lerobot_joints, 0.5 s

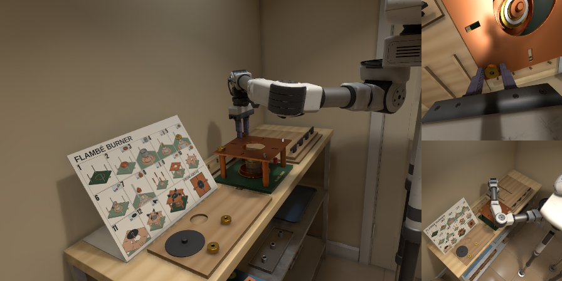R joints -61 97 85 107 82 93 -39, 715 56 136, 0 0 -100, 14 99 0, 36. Torso joints 668. Base. Camera 176 1033 482, 56 -77 -31, -82 -56 -10
{"j1.pos": -60.8, "j2.pos": 96.6, "j3.pos": 84.5, "j4.pos": 107.2, "j5.pos": 82.0, "j6.pos": 93.3, "j7.pos": -38.8, "grip.pos": 33, "t1.pos": 668.2, "forward.pos": 0.0, "left.pos": 0.0, "turn_left.pos": 0.0}

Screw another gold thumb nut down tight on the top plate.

{"j1.pos": -61.2, "j2.pos": 100.0, "j3.pos": 86.8, "j4.pos": 107.2, "j5.pos": 79.4, "j6.pos": 90.0, "j7.pos": -104.8, "grip.pos": 33, "t1.pos": 668.0, "forward.pos": 0.0, "left.pos": 0.0, "turn_left.pos": 0.0}
